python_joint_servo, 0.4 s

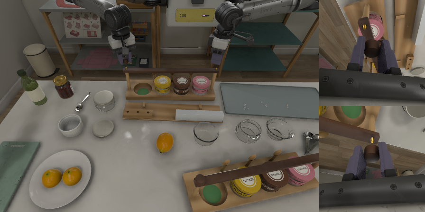R joints 117 64 -116 116 -80 85 -158, 450 -336 198, 0 0 -100, 46 -89 0, 25. L joints 108 25 -102 107 104 -81 145, 465 50 209, 0 -1 -100, 91 -42 0, 25. Torso joints 382. Base. Camera 1133 -179 646, -68 -1 -74, -1 100 -1
right.servo_j([2.045, 1.122, -2.018, 2.027, -1.400, 1.475, -2.765])
right.gripper.move(0.025)
left.servo_j([1.881, 0.430, -1.786, 1.874, 1.817, -1.406, 2.529])
left.gripper.move(0.025)
torso.move(0.382)
base.move(0.000, 0.000, 0.000)

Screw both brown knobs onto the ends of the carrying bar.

right.gripper.move(0.000)
left.servo_j([1.881, 0.469, -1.812, 1.932, 1.799, -1.380, 2.753])
left.gripper.move(0.000)
